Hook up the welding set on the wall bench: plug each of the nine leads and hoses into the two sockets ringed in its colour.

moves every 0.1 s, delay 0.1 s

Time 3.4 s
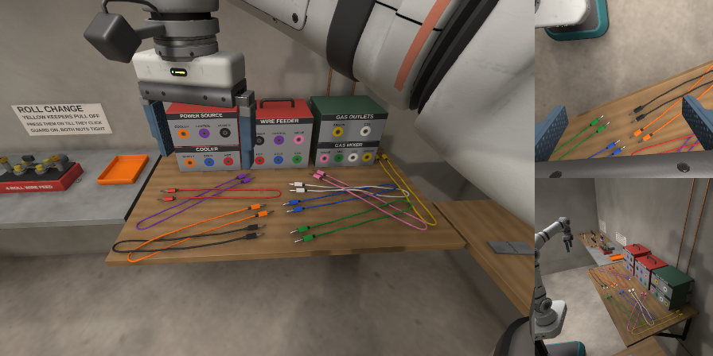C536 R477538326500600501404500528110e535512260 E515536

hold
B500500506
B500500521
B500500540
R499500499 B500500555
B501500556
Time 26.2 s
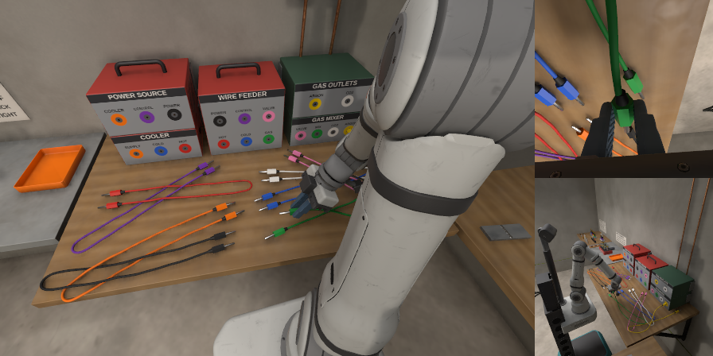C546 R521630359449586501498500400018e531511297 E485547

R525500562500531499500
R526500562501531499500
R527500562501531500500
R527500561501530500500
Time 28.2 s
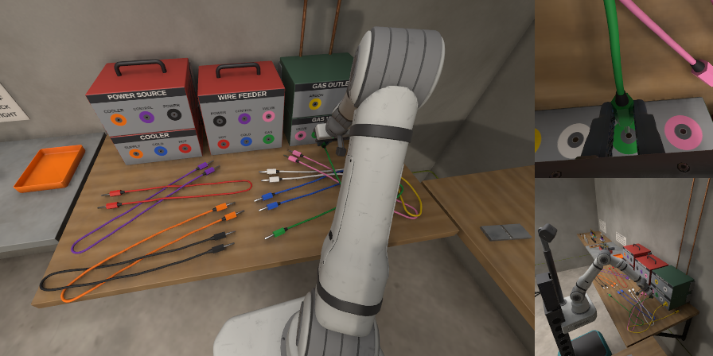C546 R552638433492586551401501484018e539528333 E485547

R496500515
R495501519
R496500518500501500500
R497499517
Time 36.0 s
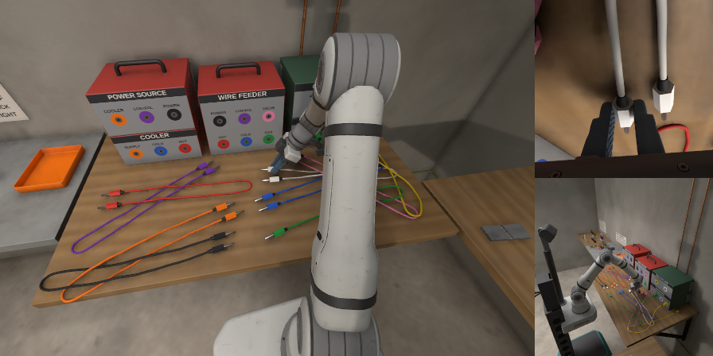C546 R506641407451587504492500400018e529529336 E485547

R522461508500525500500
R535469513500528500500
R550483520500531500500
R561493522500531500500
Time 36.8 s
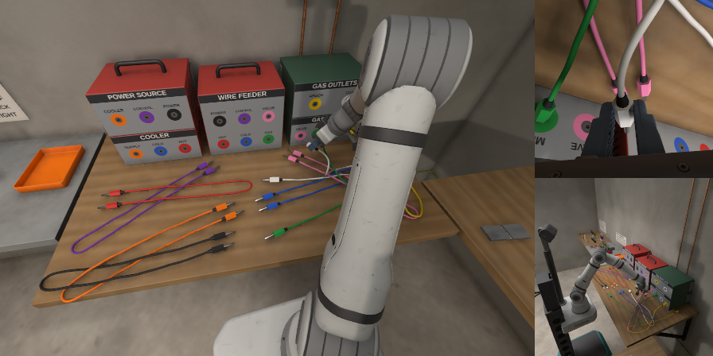C546 R550630422469586540421500439018e541524326 E485547

R562506522500531499500
R552510521500530499500
R533516521500527500500
R516518523501523500500
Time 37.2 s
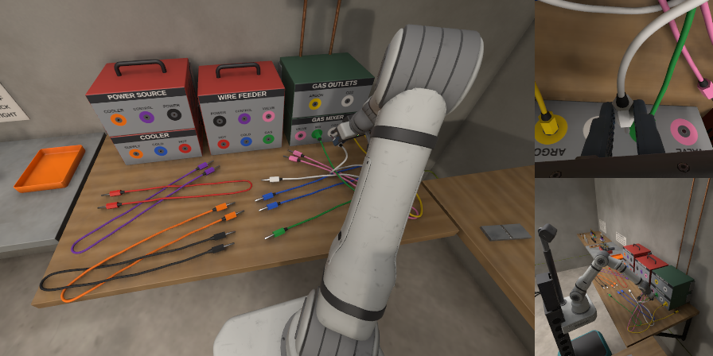C546 R568635430487586549403500474018e547527330 E485547

R502515521501515499500
R498509516500507499500
R498503508
hold
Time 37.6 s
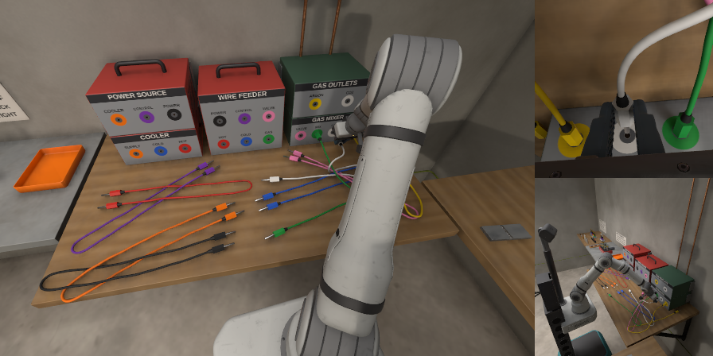C546 R568638435493586550401501484018e546531335 E485547

hold
hold
R500500500
R500500504
R499500510
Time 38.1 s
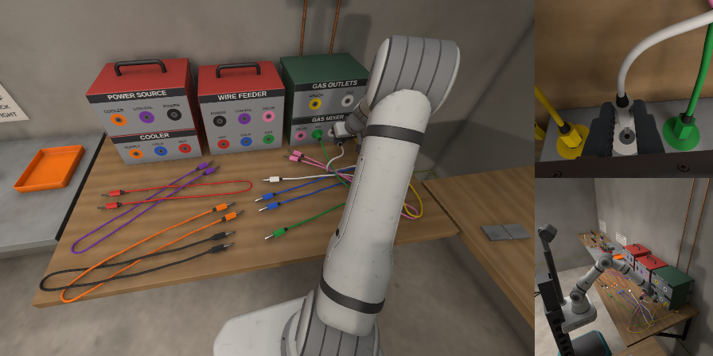C546 R568638436493586550401501484018e546531336 E485547

R498500515501500500500
R497500517
R497499517
R496499517500500500500
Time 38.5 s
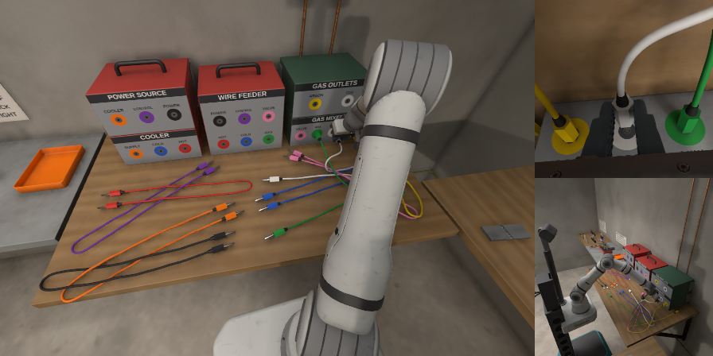C546 R567638441493586550401501484018e546534339 E485547

R496499520
R496499522
R496499523
R496500521
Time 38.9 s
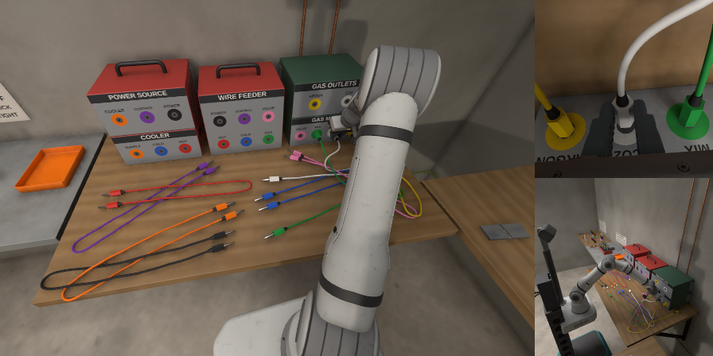C546 R566638446493588548401500484018e546537344 E485547

hold
hold
hold
R499500505
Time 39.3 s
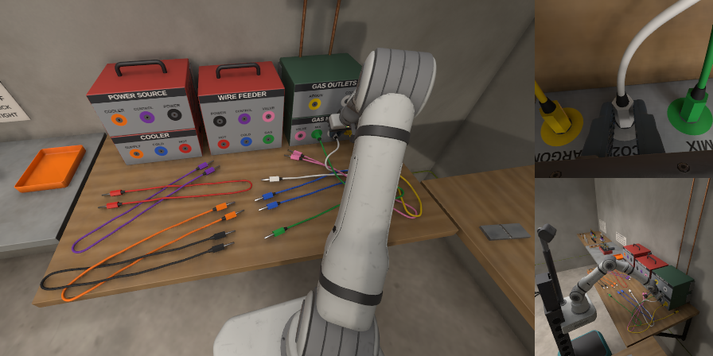C546 R566638447493588548401500484018e546537344 E485547

R500500499
R500500498
hold
hold
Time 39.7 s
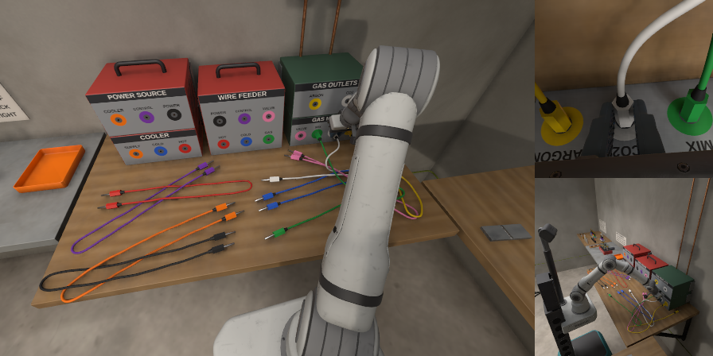C546 R566638446493586550401501484018e546536341 E485547

R500500498500500500516
hold
hold
hold
hold
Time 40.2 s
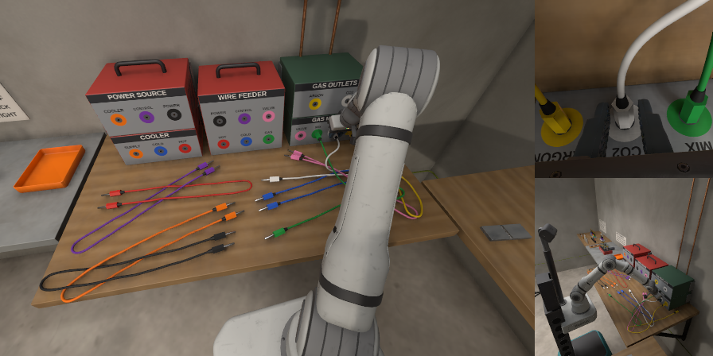C546 R566638445493586550401501484034e546536341 E485547

hold
R500498499
R500492498500499500500
R500485495500497500500
R497477489498490500500
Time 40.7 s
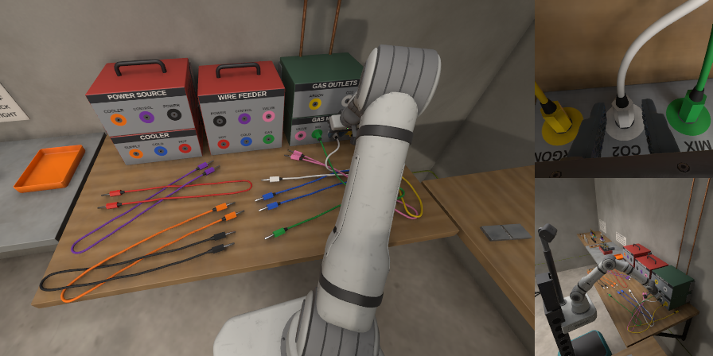C546 R566636445492586550401501483034e546534340 E485547

R492473482497482499524
R483475476496475498500
R474482471495471498500
R469488468495470497500
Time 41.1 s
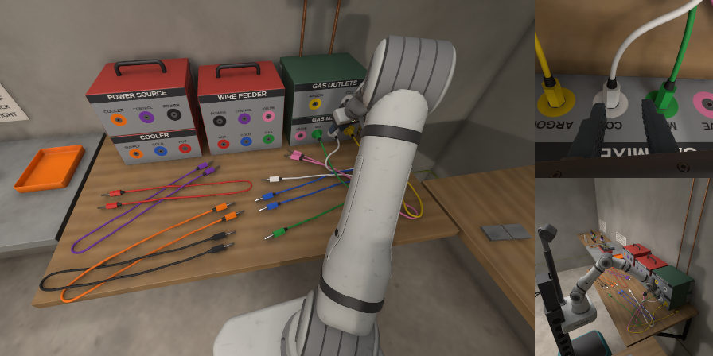C546 R562627437482589543409501458042e545529334 E485547

R468490467495469497500
R467490466495469496500
R468490467495469496500
R468490467496470495500
